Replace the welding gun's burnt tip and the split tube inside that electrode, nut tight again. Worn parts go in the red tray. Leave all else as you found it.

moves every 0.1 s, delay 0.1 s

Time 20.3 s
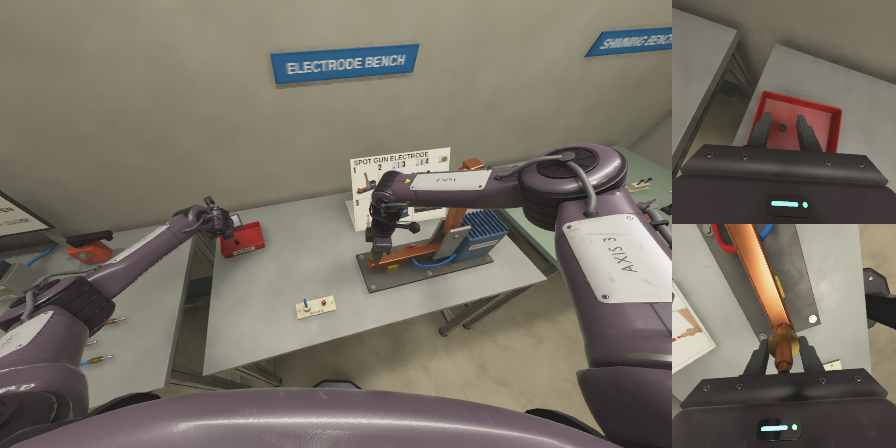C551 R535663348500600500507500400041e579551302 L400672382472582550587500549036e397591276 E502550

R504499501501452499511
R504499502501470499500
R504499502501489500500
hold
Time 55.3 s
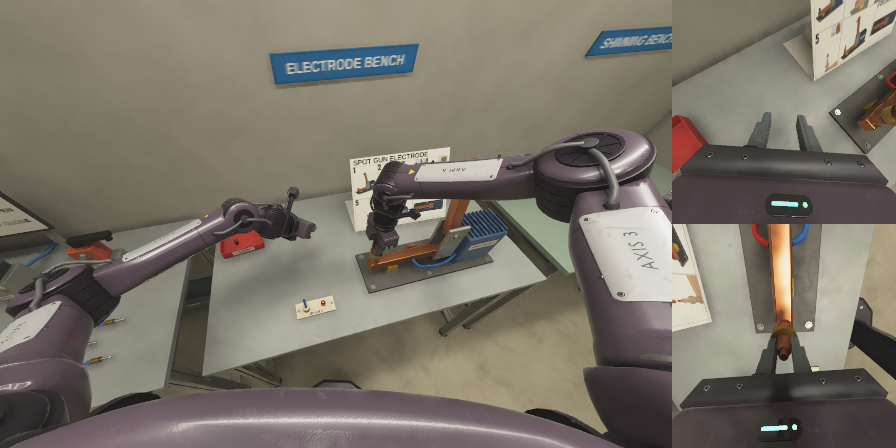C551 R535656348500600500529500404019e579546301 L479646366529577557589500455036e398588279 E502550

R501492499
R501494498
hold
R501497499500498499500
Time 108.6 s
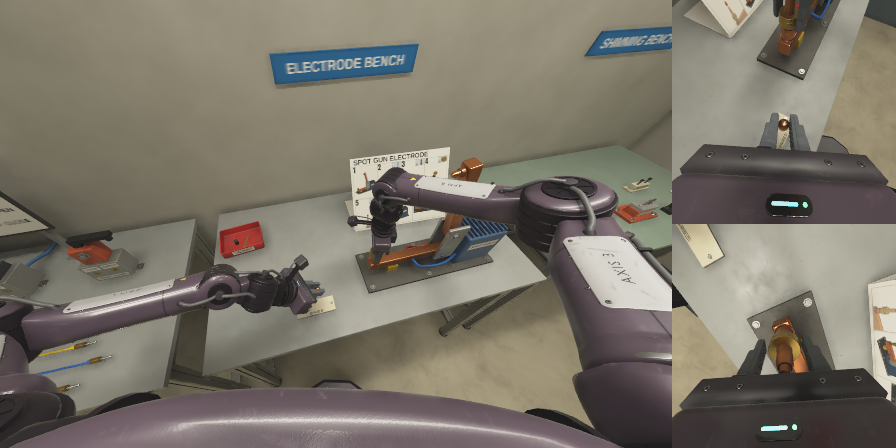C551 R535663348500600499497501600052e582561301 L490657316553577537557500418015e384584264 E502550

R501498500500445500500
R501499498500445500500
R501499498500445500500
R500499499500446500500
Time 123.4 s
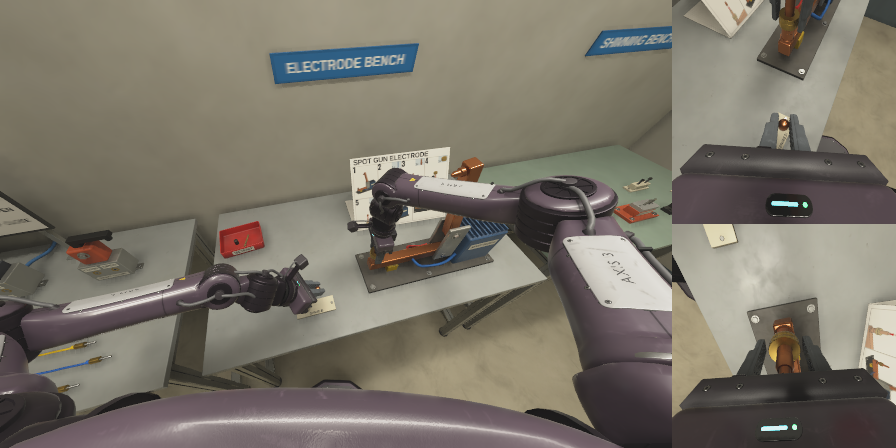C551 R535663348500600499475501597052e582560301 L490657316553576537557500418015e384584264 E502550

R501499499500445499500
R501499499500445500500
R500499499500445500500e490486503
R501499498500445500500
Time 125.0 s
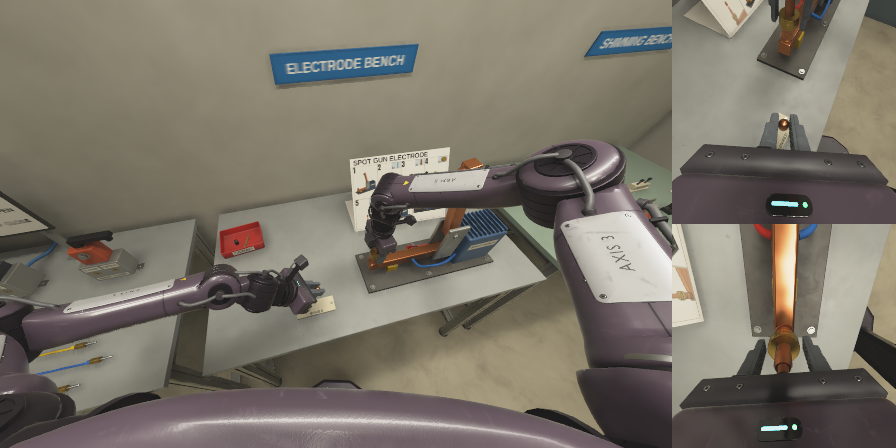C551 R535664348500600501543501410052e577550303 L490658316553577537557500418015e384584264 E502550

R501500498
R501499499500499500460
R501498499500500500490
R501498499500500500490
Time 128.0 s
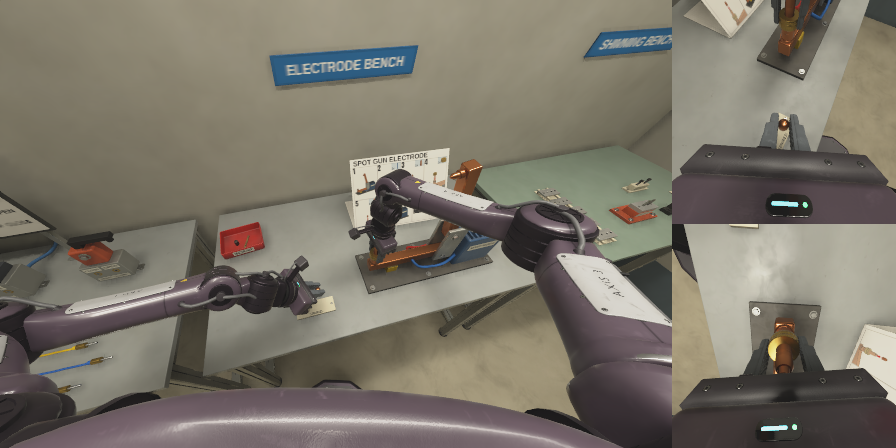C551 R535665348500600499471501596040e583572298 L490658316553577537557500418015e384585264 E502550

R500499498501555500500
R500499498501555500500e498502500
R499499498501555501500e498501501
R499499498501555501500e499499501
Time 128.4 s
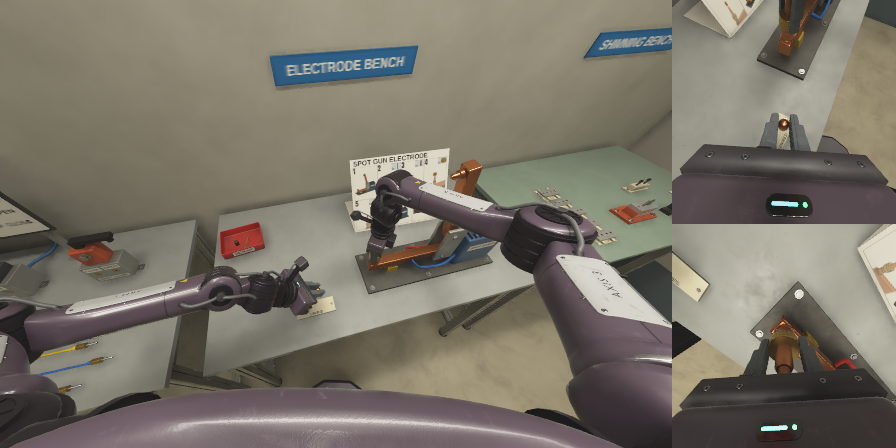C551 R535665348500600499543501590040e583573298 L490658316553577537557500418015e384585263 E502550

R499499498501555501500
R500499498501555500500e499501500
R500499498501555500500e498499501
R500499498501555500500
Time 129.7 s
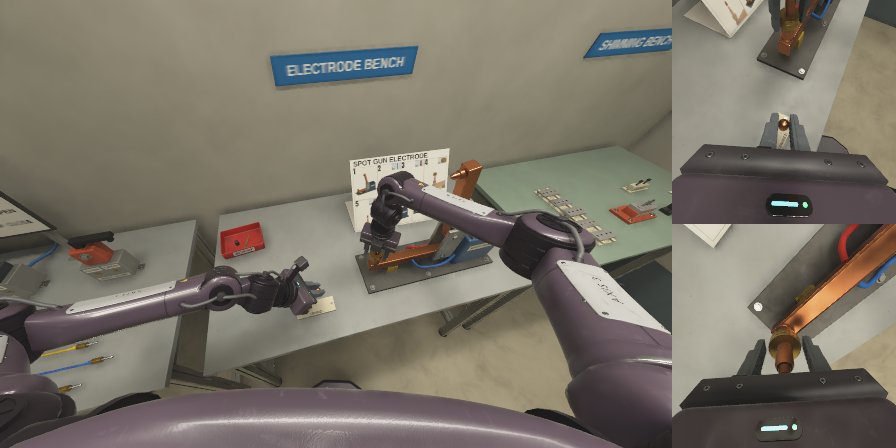C551 R535665348500600500592500460052e584576297 L490658316553577537557500418015e384585264 E502550

R501499499500479500500
R501499498500458500500e497490505
R501499499500451500500
R501499499500451500500
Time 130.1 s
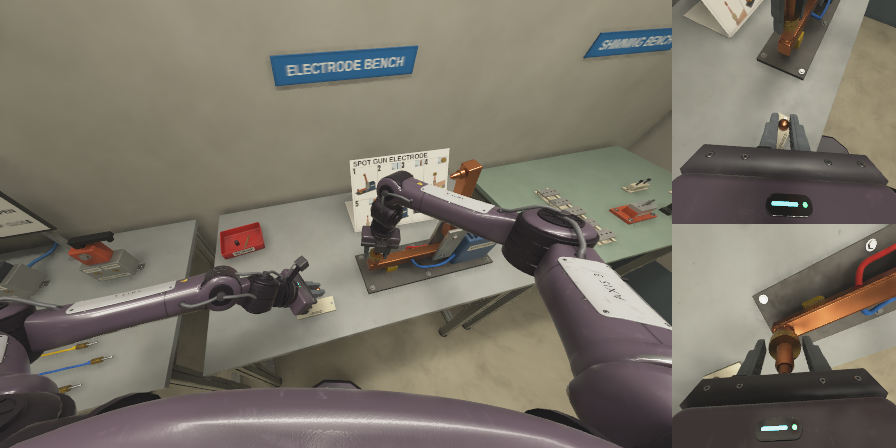C551 R535665348500600500600500500052e584574297 L490658316553577537557500418015e384585264 E502550

R500499498500451500500
R500499498500451500500
R501499499500451499500e494487505
R501499499500450499500
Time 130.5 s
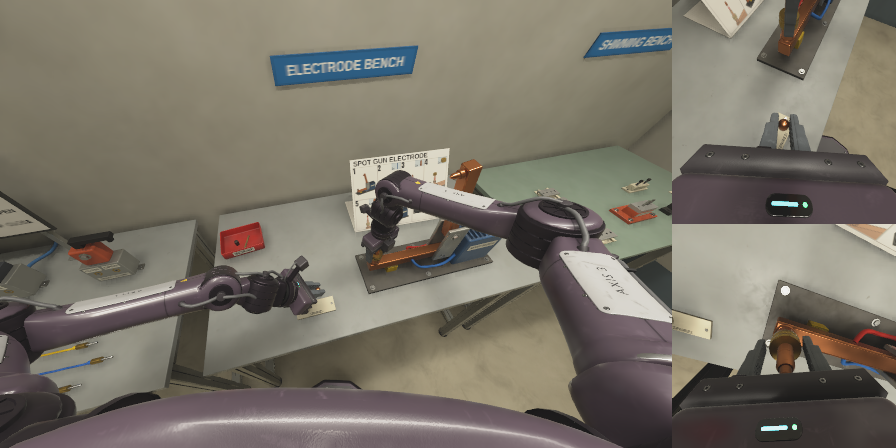C551 R535665348499600500574501568052e584570298 L490658316553577537557500418015e384585264 E502550

R500499499500450500500
R500499498499451500500
R501499499500451500500
R501499499500451500500e493488504
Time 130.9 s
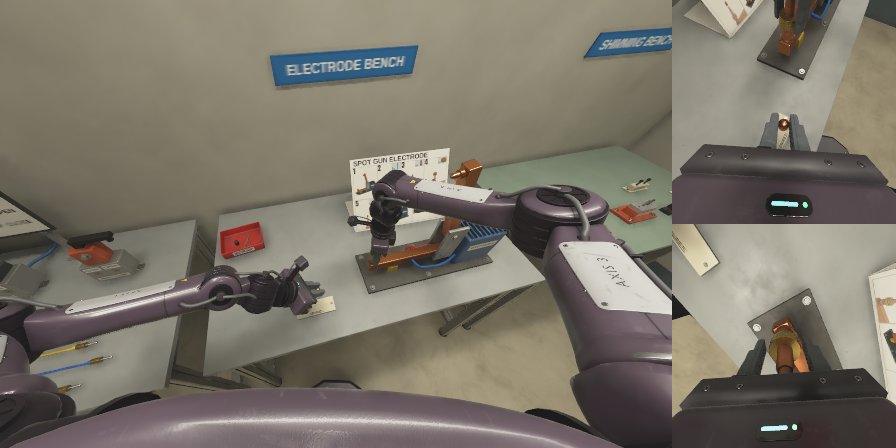C551 R535665348500600499507501600052e582565300 L490658316553577537557500418015e384585264 E502550

R501499498500451500500
R501499499500450500500
R501499499500450500500
R500499499500451500500e490486503
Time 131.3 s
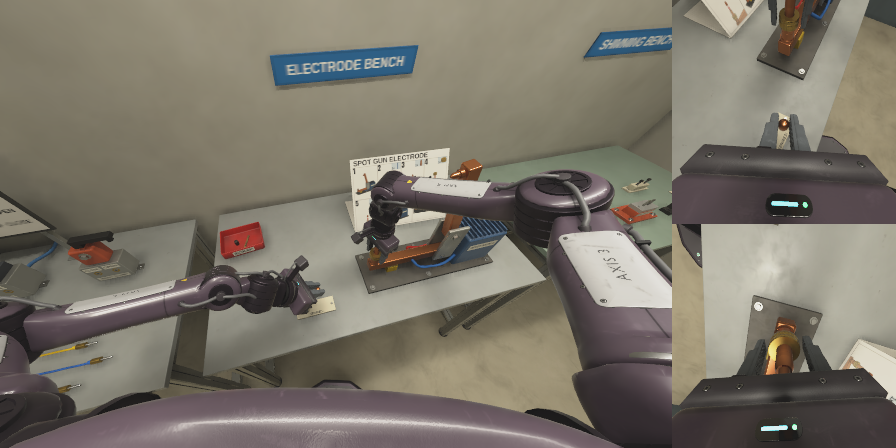C551 R535665348500600499436501577052e581559301 L490658316553577537557500418015e384584264 E502550

R501499499500451500500
R501499498501451500460
R501500498500451500460
R501499499500454500460e495497501
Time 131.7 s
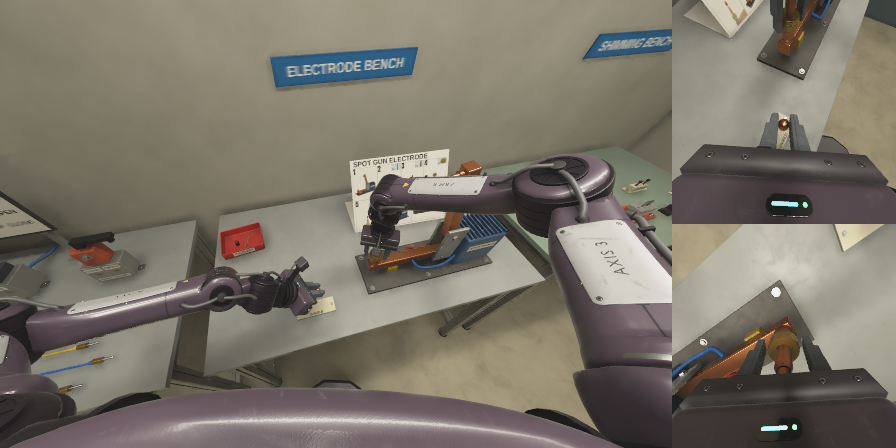C551 R535666348501600500403501522052e578554302 L490659316553577537557500418015e384585264 E502550

R500499499500471500500
hold
R501499499500499500460
R500499499500500500490
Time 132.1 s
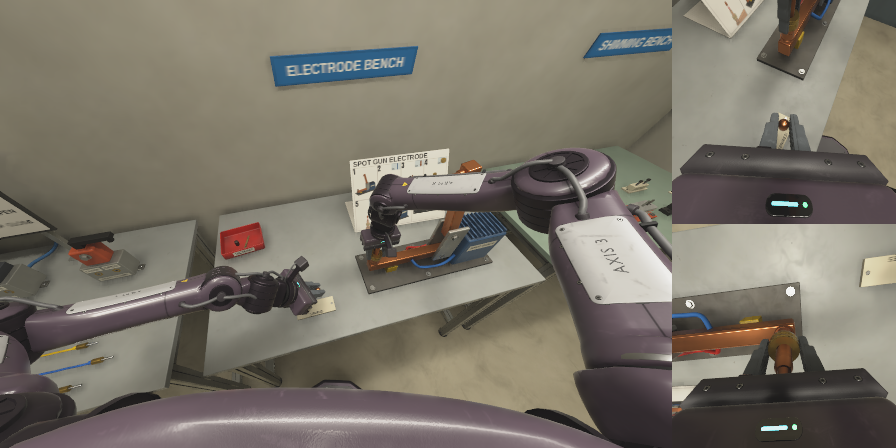C551 R535665348501600500402501478041e577552303 L490658316553577537557500418015e384585264 E502550

R500499499500500500490
R500499499500500500490
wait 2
R500499499501516500500
R500499499501531500500
R500499499500536501500
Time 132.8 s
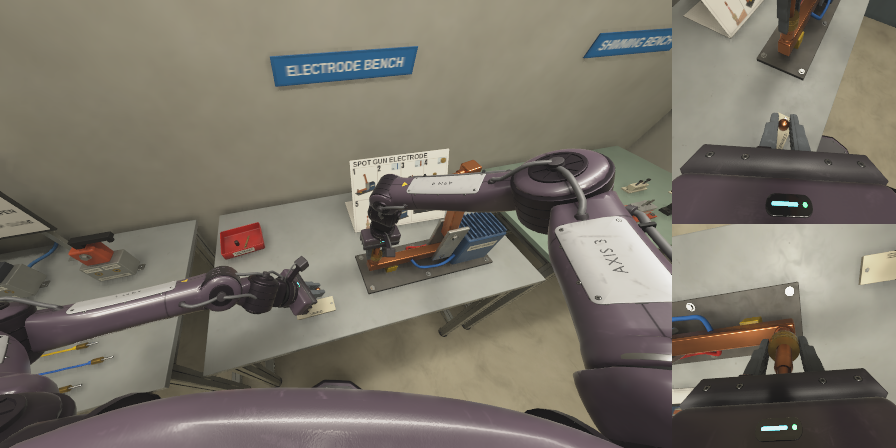C551 R535665348501600500401501487041e577553303 L490658316553577537557500418015e384585264 E502550

R500499499500536501500
R500499498501537500500
R500499498501537500500
R500499498500536500500
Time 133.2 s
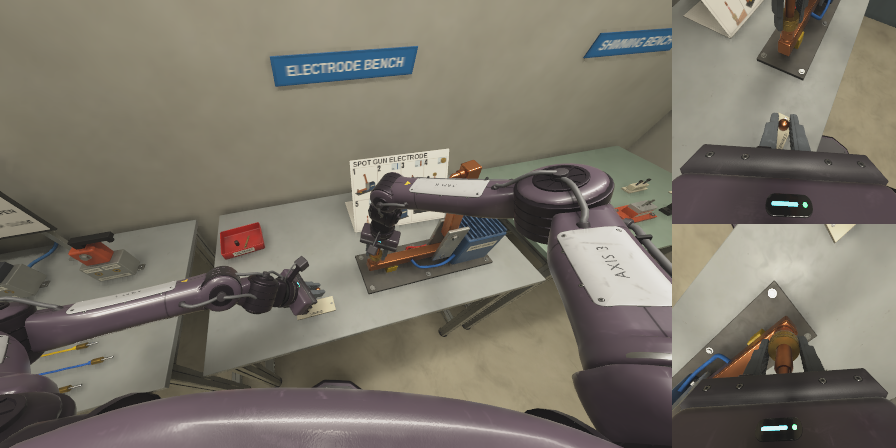C551 R535665348501600500409501541041e580558302 L490658316553577537557500418015e384585264 E502550

R500499498500536501500e500509500
R500499498500536501500
R500499498500536500500
R500499498500536500500
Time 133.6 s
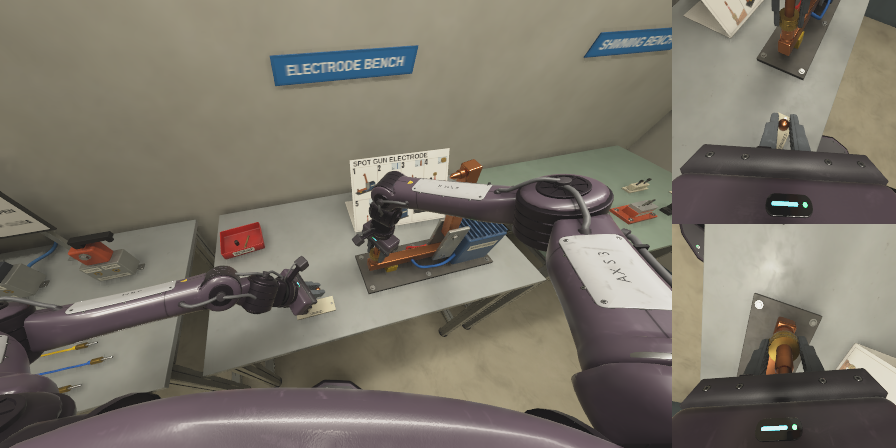C551 R535665348500600500444501583040e581561301 L490658316553577537557500418015e384585264 E502550

R500499498500536500500
R500499498500536500500
R500499498500536501500e500505499
R500499498500536501500
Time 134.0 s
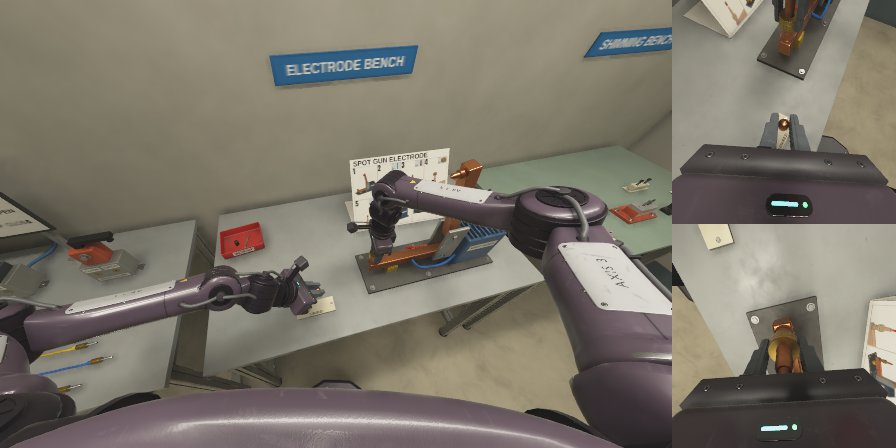C551 R535665348500600499496501600040e582566300 L490658316553577537557500418015e384585263 E502550

R500499498500536500500
R500499497500536500500
R500499497500537501500
R500499497501538501500
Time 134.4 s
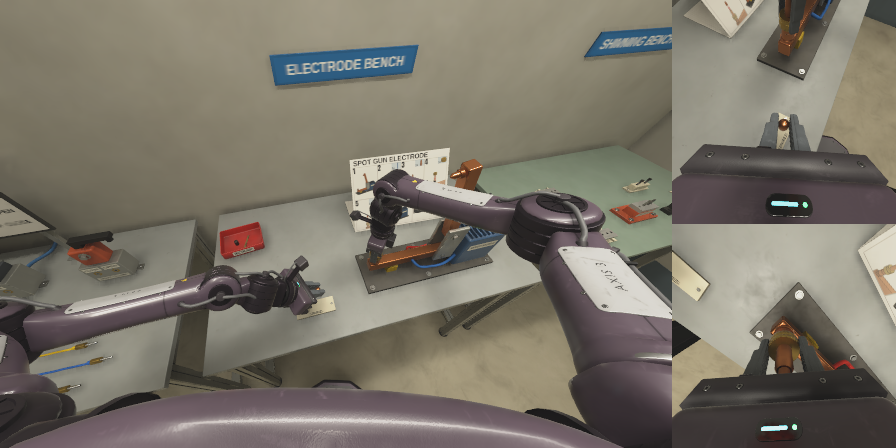C551 R535665348500600499548501588040e583568299 L490658316553577537557500418015e384584263 E502550

R500499498500498500500
hold
R500499498500493500500
hold
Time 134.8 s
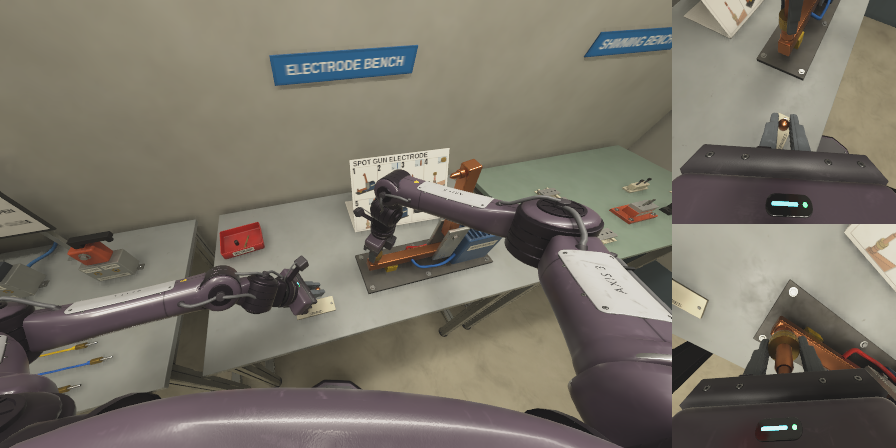C551 R535665348500600499560501580041e583570299 L490658316553577537557500418015e384584264 E502550

hold
R500499498500514500500
R500499498500529500500
R500499498500536500500
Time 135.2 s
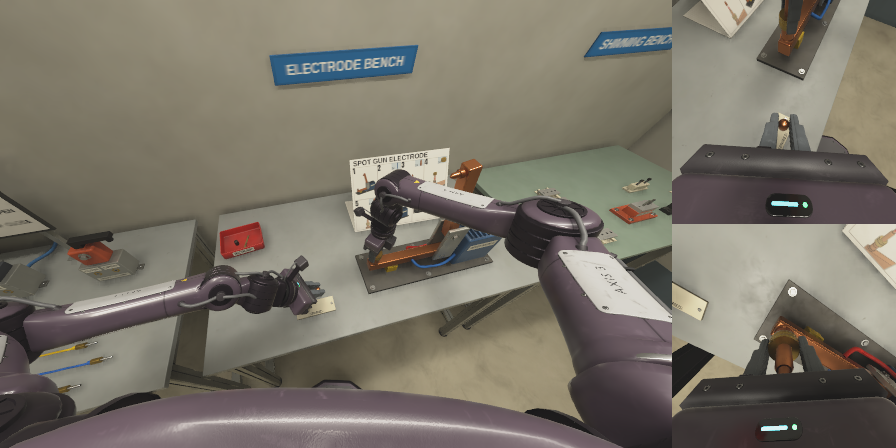C551 R535665348500600500566500575040e583570298 L490658316553577537557500418015e384584264 E502550

R500499498501539500500
R500499497500539500490e498505499
R500499497500537500517e497497502
R500499497500523500500
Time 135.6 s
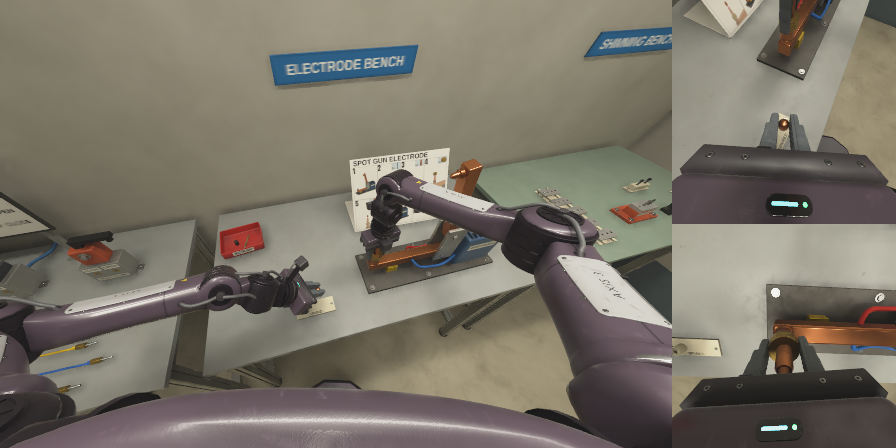C551 R535665348500600500593500537041e584573297 L490658316553577537557500418015e384584263 E502550

R499499498500509500500
R500499499500503500500
hold
hold
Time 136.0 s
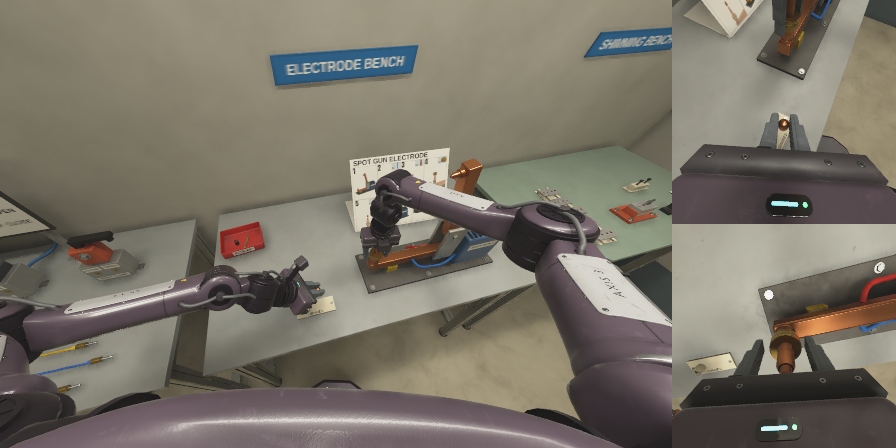C551 R535664348500600499599500511058e584572298 L490658316553577537557500418015e384584264 E502550

hold
hold
hold
R500494498e498494502
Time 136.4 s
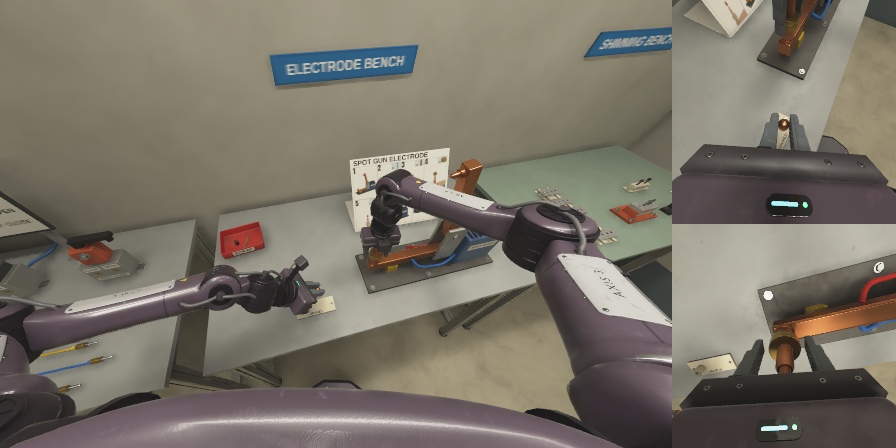C551 R535664348500600499599500510058e584572298 L490658316553577537557500418015e384584264 E502550

R500487498e500487503
R501476499e501481504
R501467499e502473504 L501499499
R501462498e502466504 L507496503
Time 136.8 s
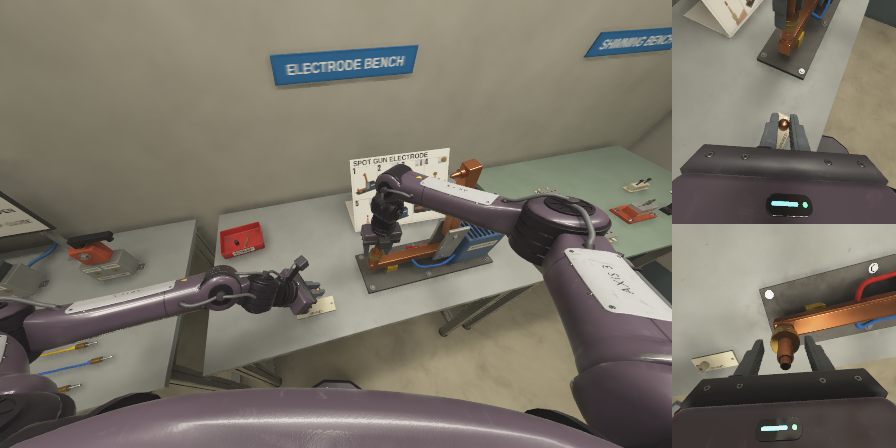C551 R535659348500600500599500511058e585567299 L490658316553577537557500418015e384584264 E502550

R502462496501500501500e506465501 L514493509500499500500
R508468493502500503500 L525487517
R516478488504500506500 L534483523500498500500
R526491481506500509500 L541480527500498501500
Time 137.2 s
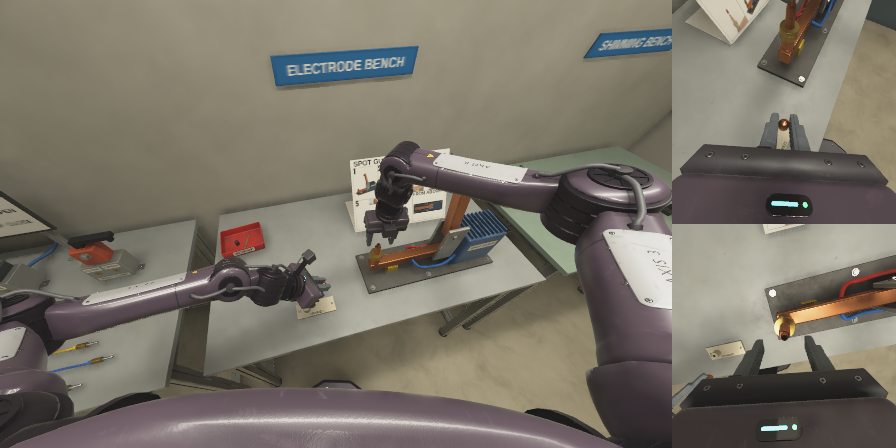C551 R535645347499600501599501511058e591554298 L495656319553576537558500419015e389587269 E502550

R534499477508500512500 L543478528500498501500
R537503473510500514500 L543478529500498500500
R536503472511500514500 L542479528500498500500
R535504471510500514500 L539480526501498500500
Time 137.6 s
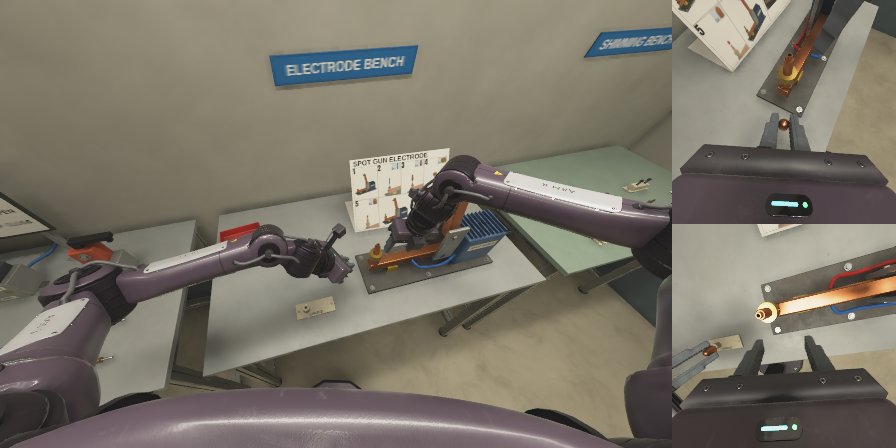C551 R548642338481597514598517512058e614556279 L514647333551577538561499420015e404592284 E502550

R535504472510500514500 L535483525501498500500
R533503474510500513500 L529489523
R530502477509500512500 L524495518
R522502482506500509500 L518501513
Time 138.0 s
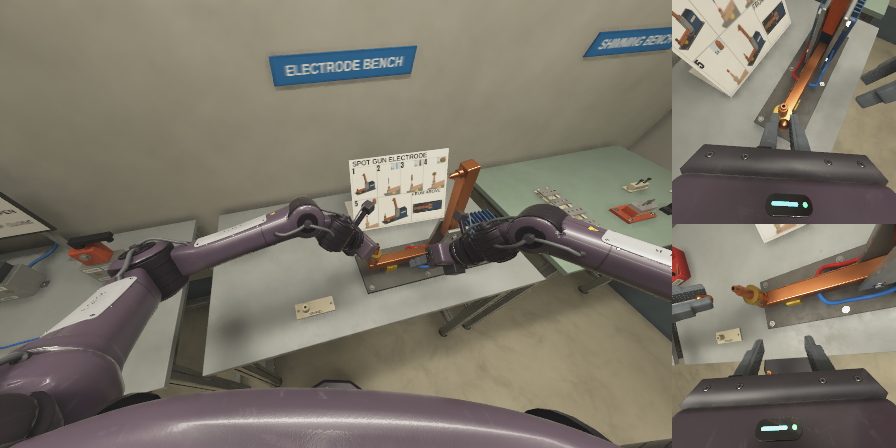C551 R564644326462588528592535516058e630558248 L530640345550577540562500422015e421591295 E502550

R513501488504500506500 L512504510
R505500495 L506507506
L501508502
L499507499
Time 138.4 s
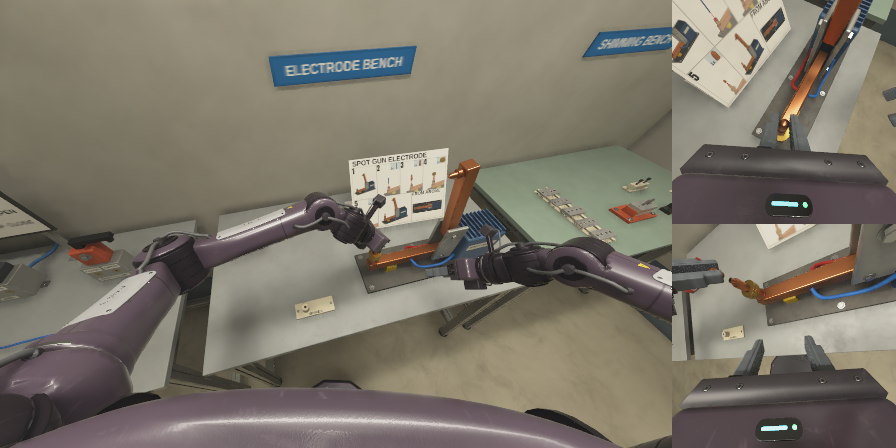C551 R571645321454582534589543519058e632556235 L536642350550577540562500422015e428591298 E502550

L499504498
R499499498
L499499498
hold
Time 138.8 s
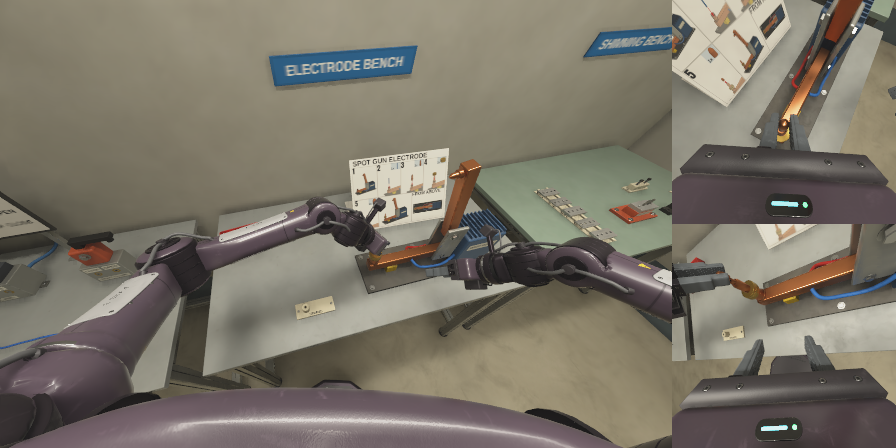C551 R571645321454582534589543518058e632556235 L537644350550577540562500422015e429592297 E502550

hold
hold
hold
R498499499 L498499499
R497499499 L497498499
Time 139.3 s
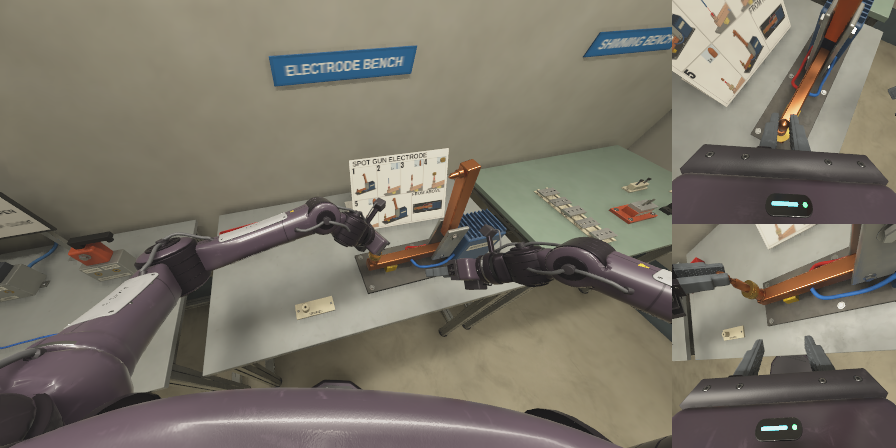C551 R571645321454582534589543518058e632556235 L537644350550577540562500422015e429592297 E502550

R497499499
hold
hold
hold
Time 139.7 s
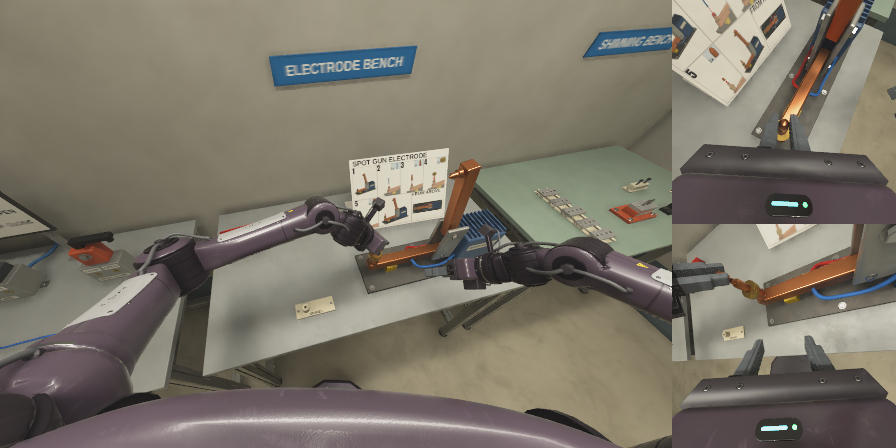C551 R570645321454582534589543518058e632556235 L536644350550577540562500422015e428591297 E502550

L499501498
L498502498
L498503499
L498504499
L499504498
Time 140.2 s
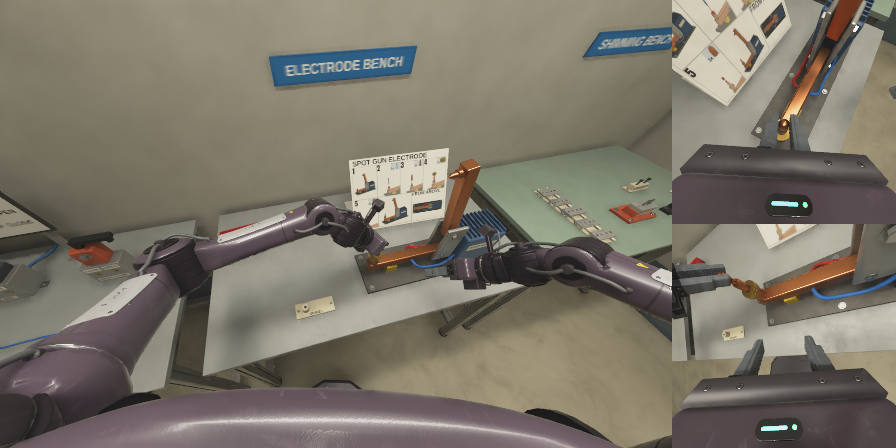C551 R570645321454582534589543518058e632556235 L536645350550577540562500422015e428592297 E502550

L499504499
L499504499
L499504498
hold
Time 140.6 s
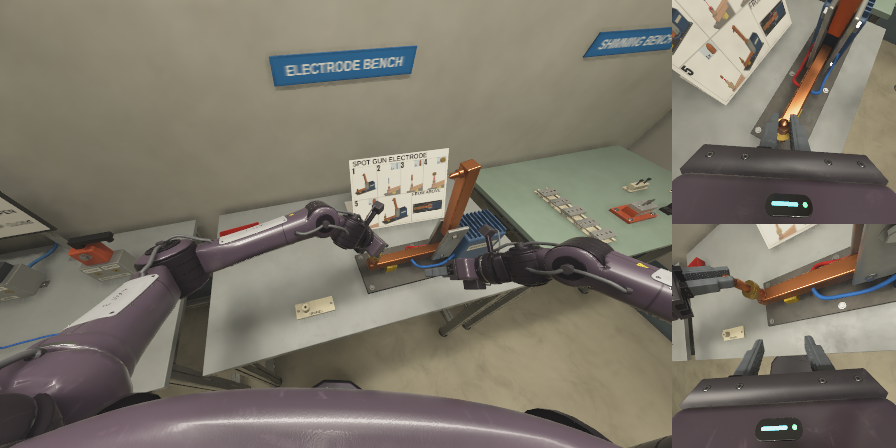C551 R570645321454582534589543518058e632556235 L536647350550577540562500422015e428592296 E502550

hold
hold
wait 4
L499501498
L499503498
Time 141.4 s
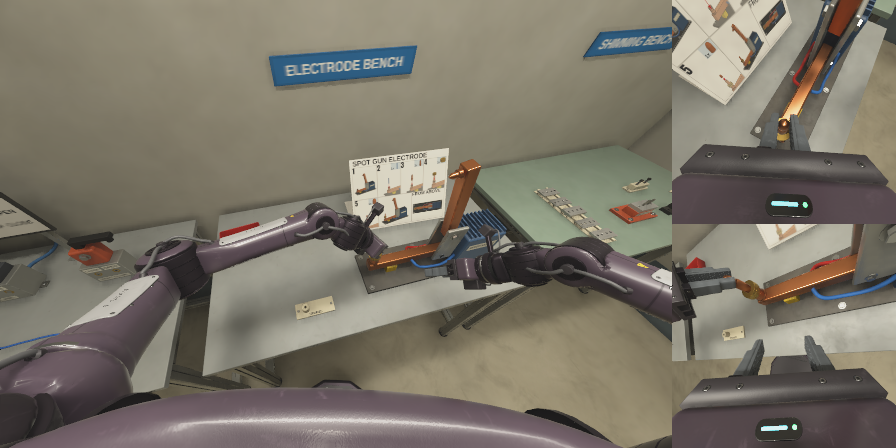C551 R570645321454582534589543518058e632556235 L536648350550576540562500422015e428593296 E502550

L499506498
L498510498
L498512498
L498513498
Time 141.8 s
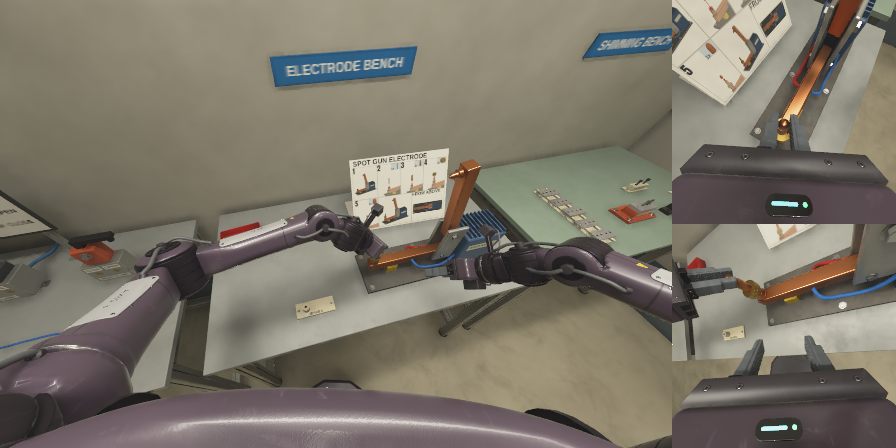C550 R571645322454582534589542518058e633556236 L536649351551575541563500422015e428593296 E502550

L499511497
R499500500 L499508497
L499504497
L498500497
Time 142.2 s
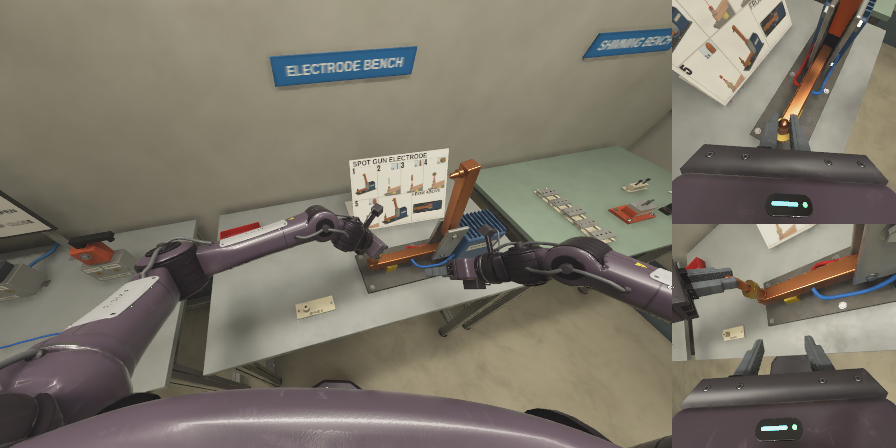C550 R571645322454582534589542518058e632556236 L536649351551575541563500422015e428593296 E502550

L499498497
L499496497
hold
L499495497
hold
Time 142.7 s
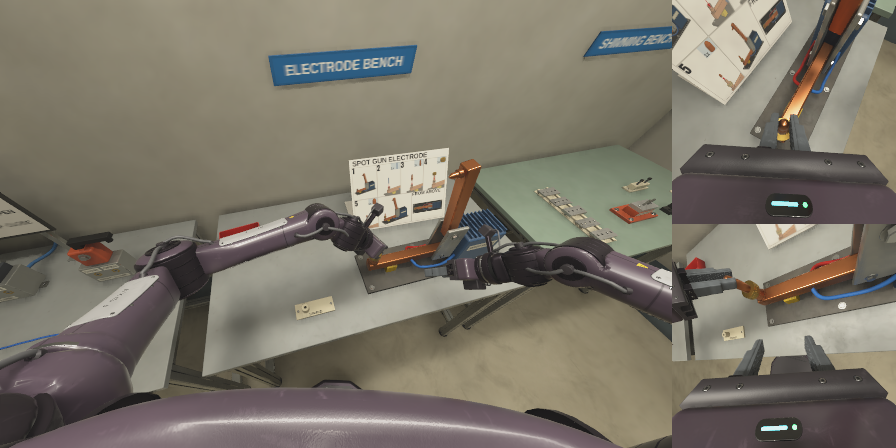C551 R570645321454582534589543518058e632556235 L536648350550577540562500422015e428593295 E502550

hold
L499498498
hold
hold
hold
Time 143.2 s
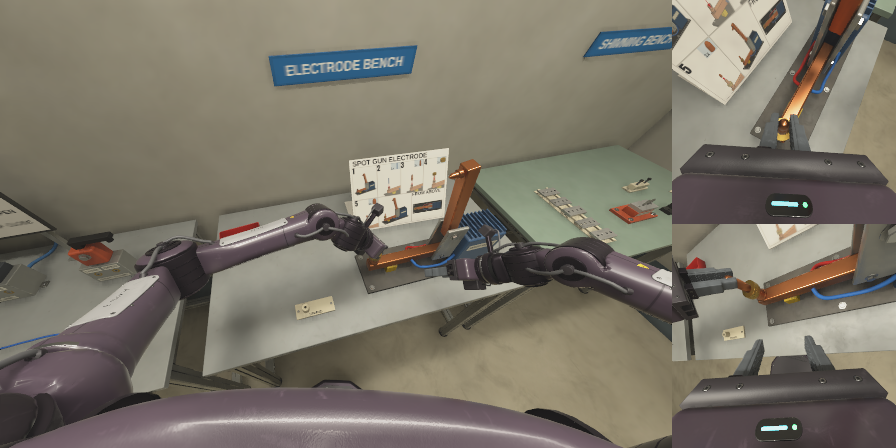C551 R570645321454582534589542518058e632556235 L536649350550576540563500422015e428593296 E502550

L499499499
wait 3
L499499499500500500510
hold
hold
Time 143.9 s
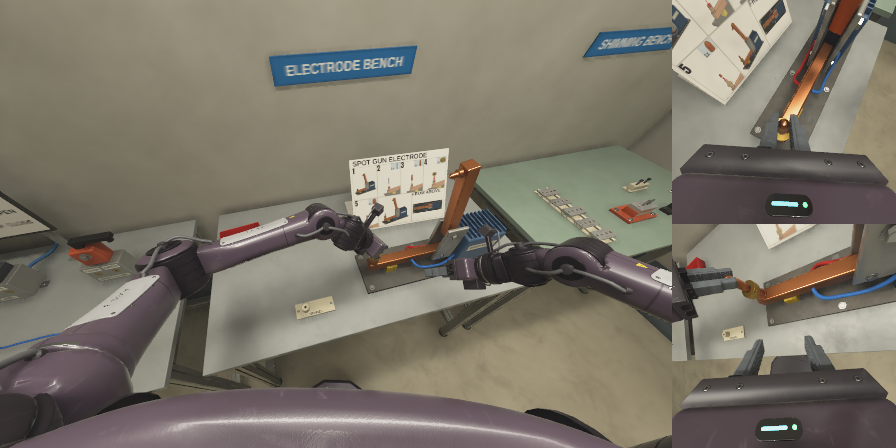C551 R570645321454582534589543518058e632556235 L536649350550577540562500422015e428593296 E502550

hold
hold
hold
L498498498500500500520
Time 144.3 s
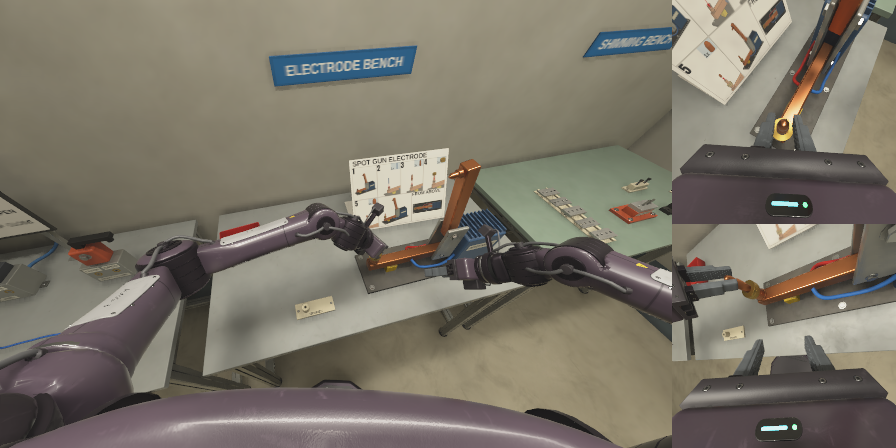C551 R570645321454582534589543518058e632556235 L536649350550577540562500422025e429593296 E502550

L496494496
L493489494
L488485491
L482483488500499500500
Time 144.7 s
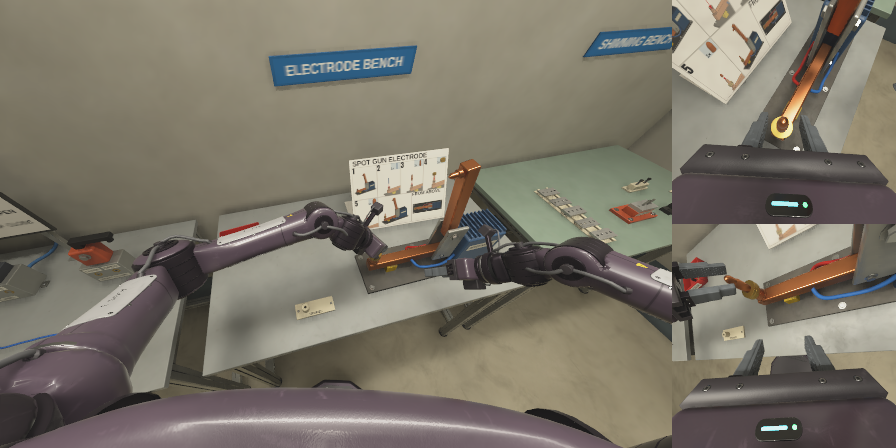C551 R570645321454582534589543518058e632556235 L535646349550577540562500422045e427592296 E502550

L474483488500497500500
L466484489500495500500
L458486490500493500500
L453487491500492500500
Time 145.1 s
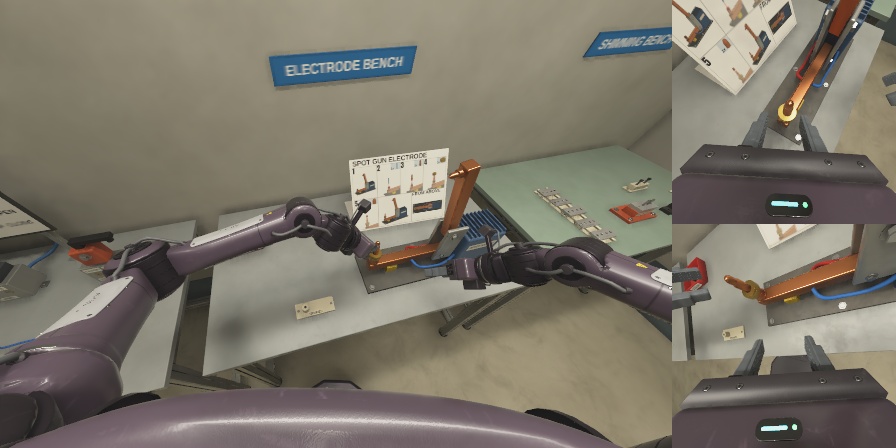C551 R570645321454582534589543518058e632556235 L524639345548577542566500425045e417590293 E502550

L451488491500492500500
L450488492500491500500
L451489492500491500500
L451489492500491500500
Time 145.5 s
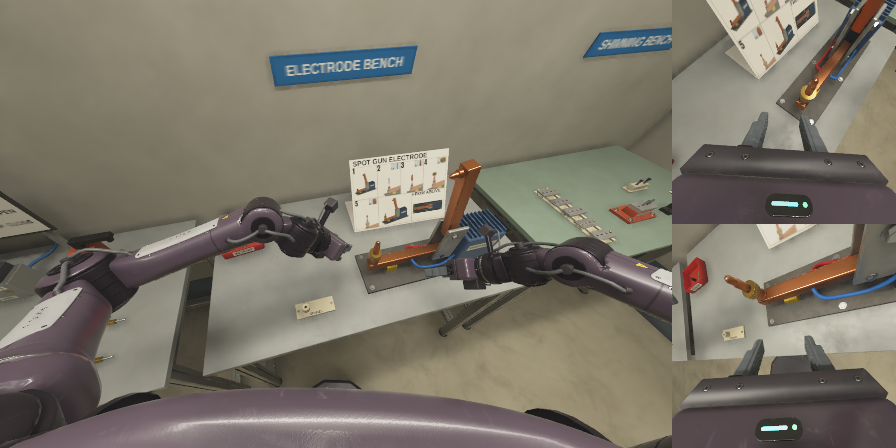C551 R570645321454582534589543518058e632556235 L506634341544576548574500432045e401587285 E502550

L454489492500491500500
L459490493499493500500
L470493494499495500500
L481496496500496500500
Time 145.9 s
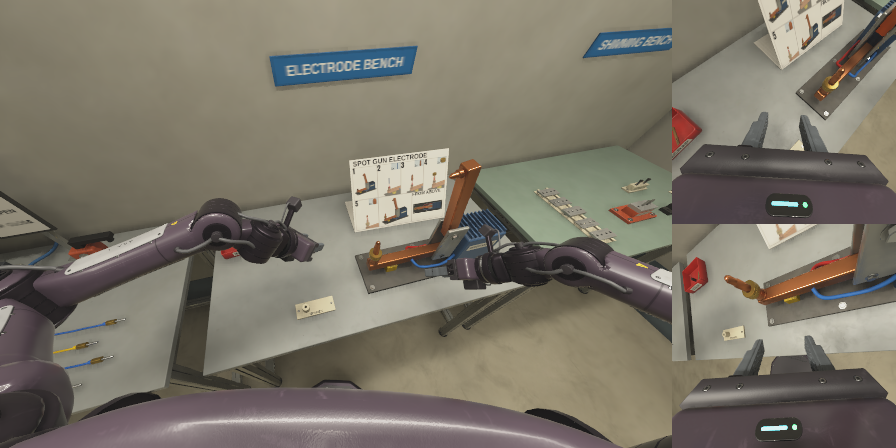C551 R571645322454582534589543518058e633556236 L484629338536576553583500444045e388580275 E502550

L491498498
hold
hold
hold
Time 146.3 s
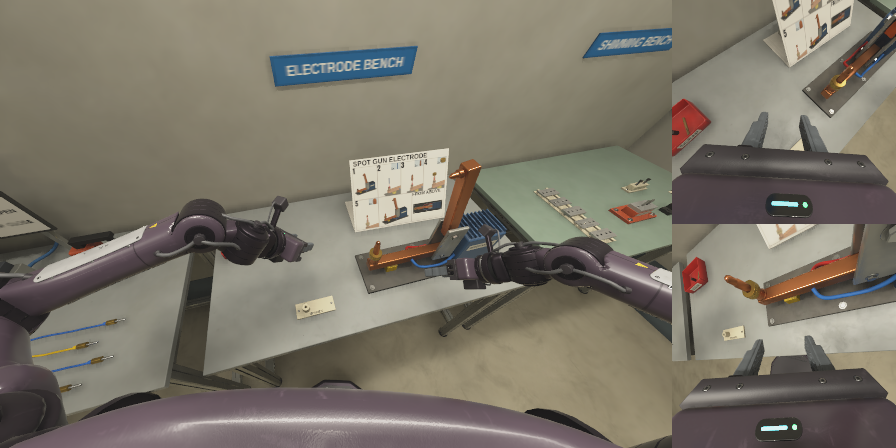C551 R571645322454582534589542518058e633556236 L479628338535576554585500447045e384578271 E502550

hold
hold
hold
hold
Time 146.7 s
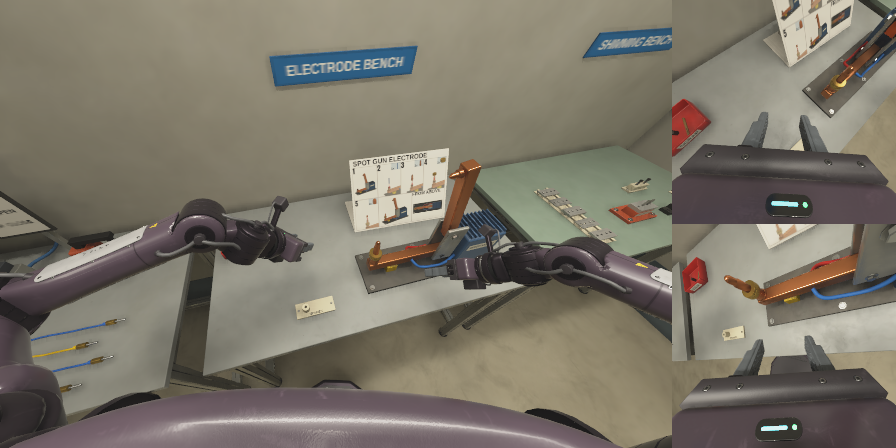C551 R571645322454582534589542518058e633556236 L479628337535577554585500447045e384578271 E502550

hold
hold
hold
hold
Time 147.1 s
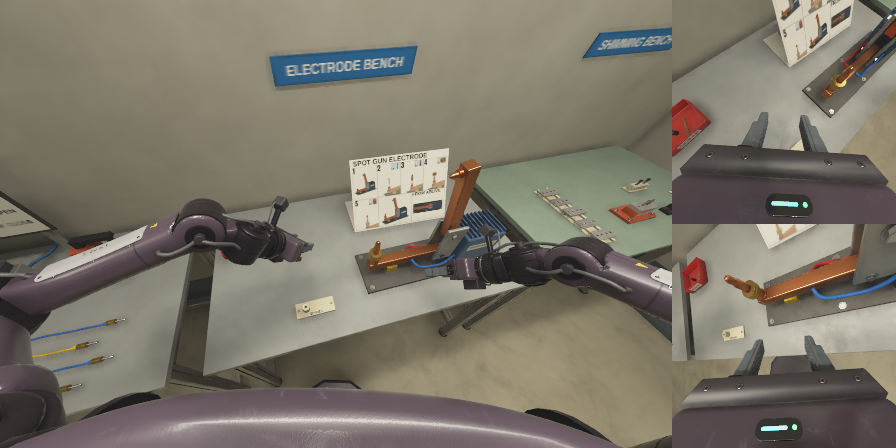C551 R571645322454582534589542518058e633556236 L479628337535577554584500446045e384578271 E502550

done
